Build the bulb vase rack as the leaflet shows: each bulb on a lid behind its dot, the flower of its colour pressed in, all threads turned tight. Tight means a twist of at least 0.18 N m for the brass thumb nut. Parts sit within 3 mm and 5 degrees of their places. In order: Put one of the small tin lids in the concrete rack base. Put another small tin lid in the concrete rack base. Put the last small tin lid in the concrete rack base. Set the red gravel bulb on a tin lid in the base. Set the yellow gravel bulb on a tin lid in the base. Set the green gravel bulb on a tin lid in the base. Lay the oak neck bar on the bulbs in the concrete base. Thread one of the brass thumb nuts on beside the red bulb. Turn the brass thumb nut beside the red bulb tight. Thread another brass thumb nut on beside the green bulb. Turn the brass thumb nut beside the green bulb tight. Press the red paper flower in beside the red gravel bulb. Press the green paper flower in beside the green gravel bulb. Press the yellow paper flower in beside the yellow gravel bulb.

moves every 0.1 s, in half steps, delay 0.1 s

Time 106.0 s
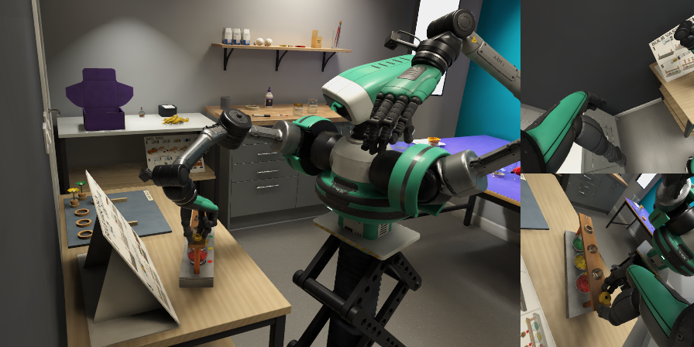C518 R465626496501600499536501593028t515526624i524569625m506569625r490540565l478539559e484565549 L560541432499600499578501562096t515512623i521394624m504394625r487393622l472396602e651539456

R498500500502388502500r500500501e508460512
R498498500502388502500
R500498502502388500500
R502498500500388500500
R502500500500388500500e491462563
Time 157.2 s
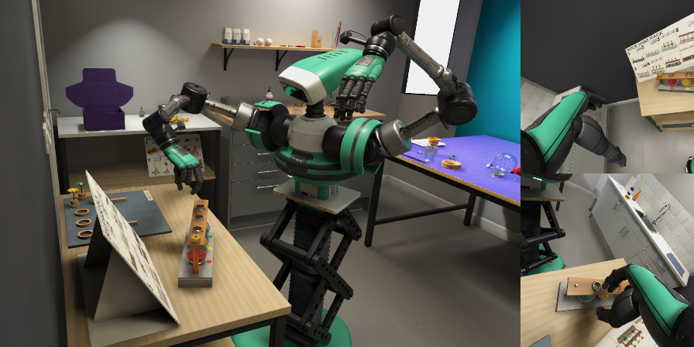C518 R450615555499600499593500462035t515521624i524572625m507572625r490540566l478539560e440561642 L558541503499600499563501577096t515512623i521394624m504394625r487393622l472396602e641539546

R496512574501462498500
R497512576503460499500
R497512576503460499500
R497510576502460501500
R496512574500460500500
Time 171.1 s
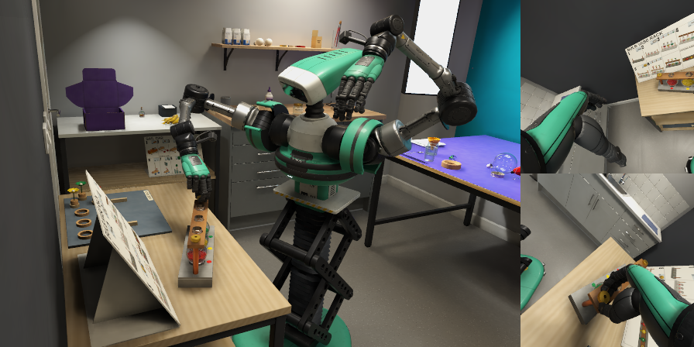C518 R459626563500600500544500410017t514530624i523564625m506562625r490543556l478542551e440563666 L558541503499600499563501577096t515512623i521394624m504394625r487393622l472396602e640540545

R506498502
hold
Rt505511497m500495498
R504498501500498500500t502505499i499497499m500498499
R504498501500496500500t499500500i500501500m500501500e497512503
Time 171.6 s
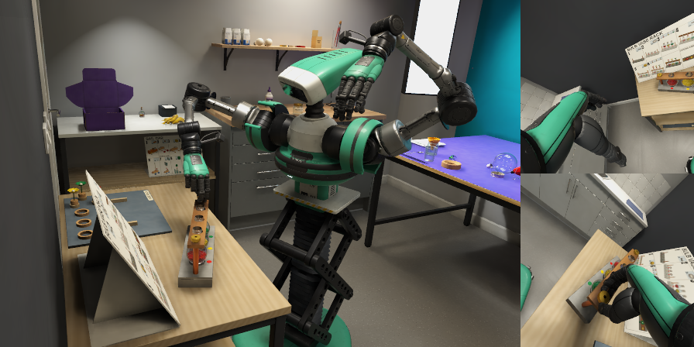C518 R459626563500600500538500407018t514530624i523564625m506561625r490543556l478542551e440563667 L558541503499600499563501577096t515512623i521394624m504394625r487393622l472396602e641540546

R504498501500490500500t500499500e494520500
R504498501500480500500t500499500i500502500m500502500e493518495
R501498503500454500500t501498500i500502500m500502500e489526480
R499500502500422500500t501496500i500504500m500504500
R498502499501402498500i500503500
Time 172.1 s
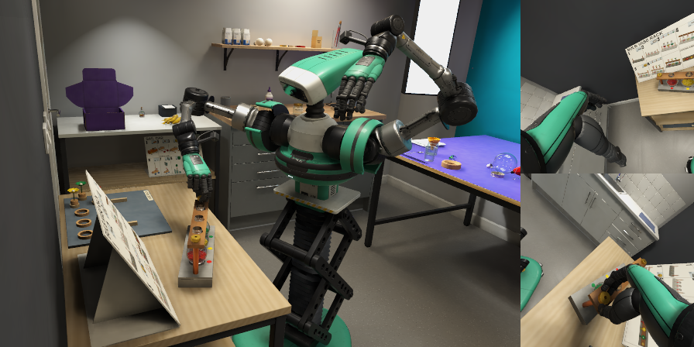C518 R460626563499600500567500426025t514526625i523567625m506566625r490543556l478542551e438569662 L558541503499600499563501577096t515512623i521394624m504394625r487393622l472396602e641540546

R500502500501396498500m500503500
R500500500500396500500m500501500r500499501l500499501
R500498500500396500500m500501500r500500503l500500503
R500500500502396501500t501500500r500499504l500498505e508496400
R500500500502398501500l500499503e516486407
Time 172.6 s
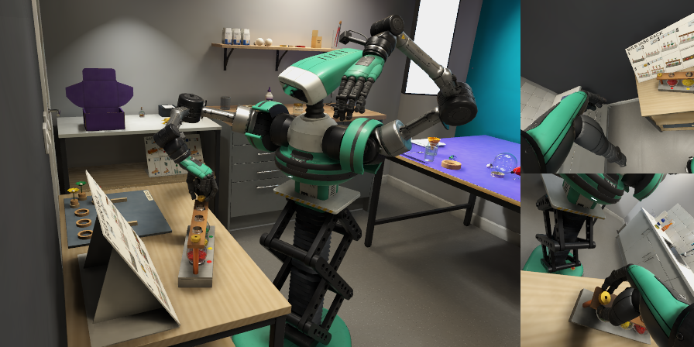C518 R459626563500600499599500512029t514524625i523569625m506568625r490543559l478541554e438570639 L558541503499600499563501577096t515512623i521394624m504394625r487393622l472396602e641540546

R498500499502398501500r501497504l501497504
R498500499501396503500r500498504l501499503
R498500499501396503500r500499504l501499503e526486431
R498500499501396503500r500500502e533462444
R498498499501396503500r500500502l500500501e538444455
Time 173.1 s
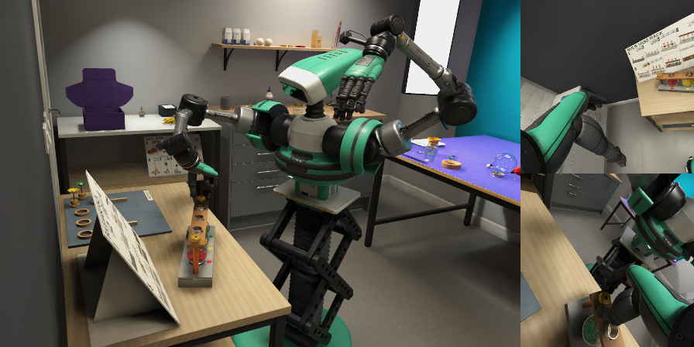C518 R459626563501600499548500588029t515524625i523569625m506569625r490540565l479539559e445566620 L558541503499600499563501577096t515512623i521394624m504394625r487393622l472396602e640540546

R498498499501396503500e535446467
R498498499501396503500e531448482
R497500501499396504500
R497500501499398502500e508470512
R498498499499398502500
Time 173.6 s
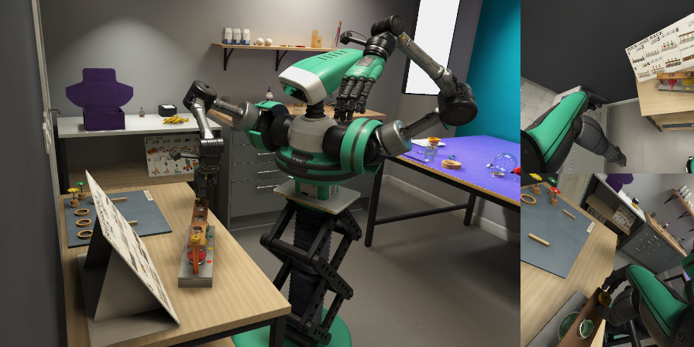C518 R459626563501600500456501590029t515524625i523569625m506569625r490540566l478539559e451555617 L558541503499600499563501577096t515512623i521394624m504394625r487393622l472396602e640540545

R500498500499396502500
R502498501500396500500
R502498501500398500500e488482556
R502500501500398500500
R502500501500398500500e472510581
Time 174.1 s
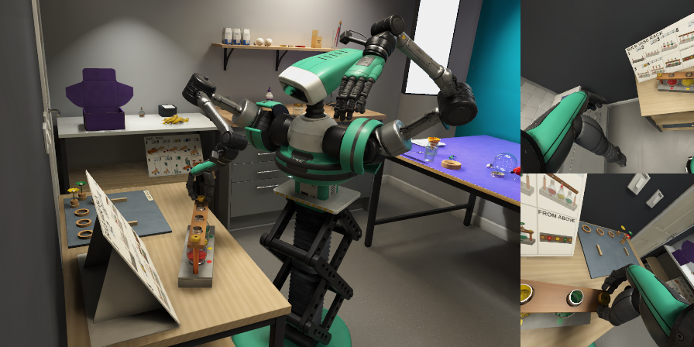C518 R460626563500600500401500516029t515524625i523569625m506569625r490540566l478539559e447551630 L558541503499600499563501577096t515512623i521394624m504394625r487393622l472396602e640540545

R502498501500398500500
R499498502499428502500
R499500502497468501500
hold
hold
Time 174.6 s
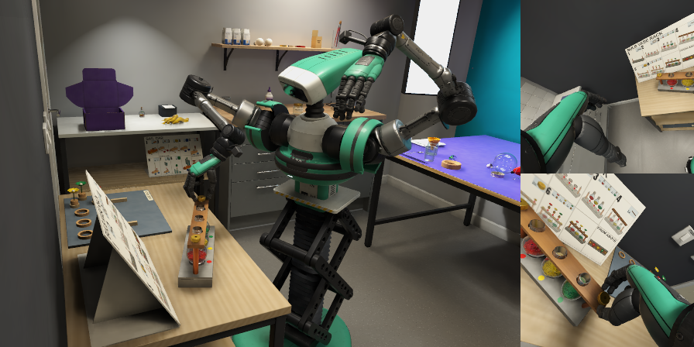C518 R460626563500600500407499464029t515524625i523569625m506569625r490540566l478539559e442554643 L558541503499600499563501577096t515512623i521394624m504394625r487393622l472396602e641540546

R500500500501502498500t500502500i500499500m500499500
R500500500501504498500t500506500i500495500m500495500
R500500500500504500500
R502500501500506500500t500506500i500495500m500495500
R500500500500510500500t500503499i500499500m500500499
